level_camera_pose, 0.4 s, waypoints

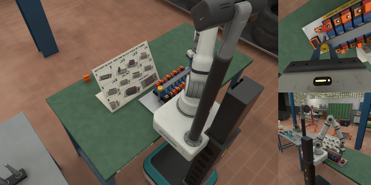R 347 969 1059, 0 100 0, -93 0 -35, 29. Base. Camera 1117, -1 76 65, 100 1 0
R587742515500600500407500465029 B500500500

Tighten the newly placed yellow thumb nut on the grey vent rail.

R587742515500600500400500490044
